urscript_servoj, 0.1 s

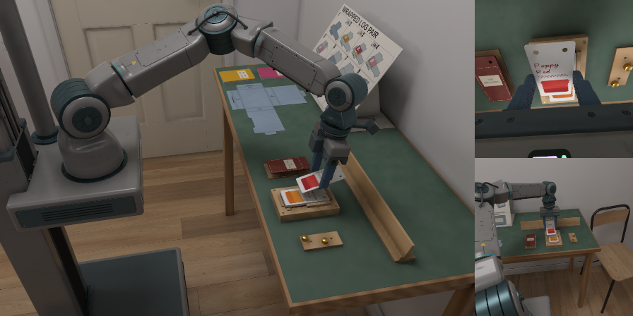R joints -20 68 -74 81 -121 -83 -54, 599 -184 81, -14 0 -99, -2 -100 0, 53. Torso joints 475. Base. Camera 252 -886 715, 16 78 -61, 98 -20 0
servoj([-0.3417, 1.1926, -1.2941, 1.4216, -2.1085, -1.4484, -0.9465])
rq_move(132)
set_torso([0.475])
set_base([0.000, 0.000, 0.0000])

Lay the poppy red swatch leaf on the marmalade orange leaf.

servoj([-0.3031, 1.2376, -1.2893, 1.3442, -2.2085, -1.5639, -0.9144])
rq_move(145)
